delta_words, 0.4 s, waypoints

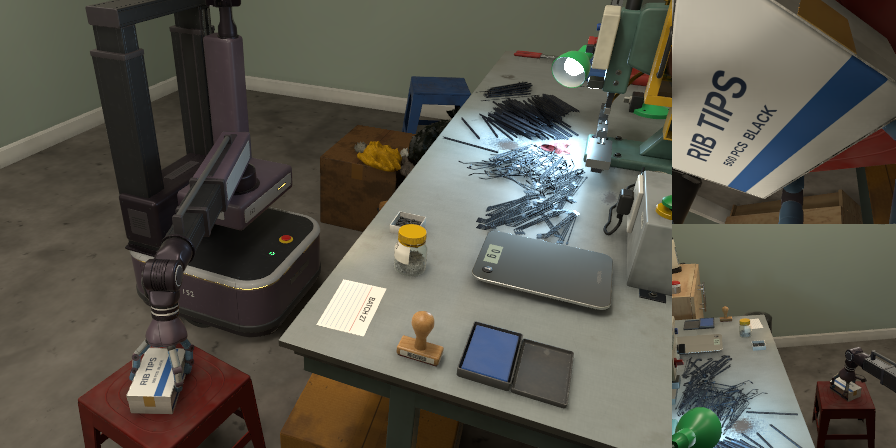R -374 977 979, -1 96 -27, 100 1 -1, 102, tips 0 -80 145, 37 31 146, -38 31 147. Camera 1302, 0 50 86, 100 -1 0

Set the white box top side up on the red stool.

R right 1 down 1 near 1 tipleft 1 close 1t500499500i501501500m499500500
